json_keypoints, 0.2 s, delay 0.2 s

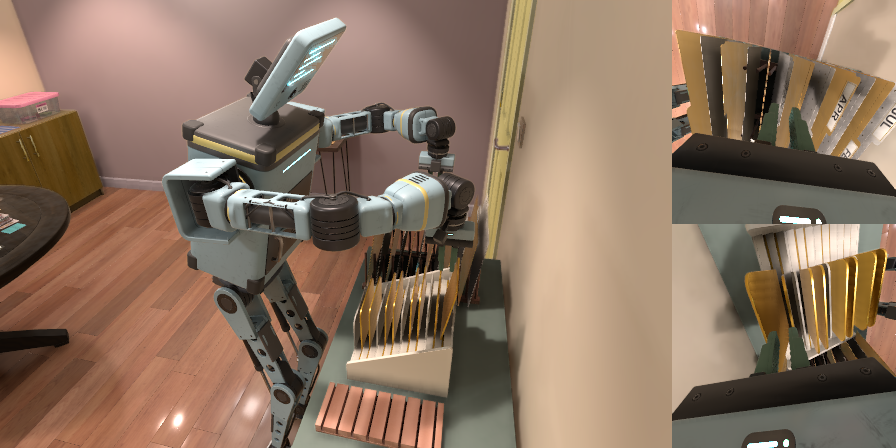R 549 -63 1040, 0 1 -100, -99 -10 0, 15. L 436 373 1043, -4 0 -100, 100 9 -4, 17. Base. Camera 647 -995 1686, -34 80 -49, 93 36 -5
{"right": {"points": [548.9, -64.0, 1159.7, 566.5, -61.5, 1039.8, 531.7, -65.1, 1039.7]}, "left": {"points": [441.2, 373.6, 1163.4, 454.7, 374.8, 1042.8, 418.3, 371.6, 1044.2]}, "base": [0.0, 0.0, 0.000]}

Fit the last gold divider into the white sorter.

{"right": {"points": [553.9, -63.4, 1159.3, 570.0, -61.2, 1039.1, 535.2, -64.8, 1039.5]}, "left": {"points": [441.4, 373.6, 1163.1, 454.8, 374.8, 1042.5, 418.3, 371.7, 1044.0]}}
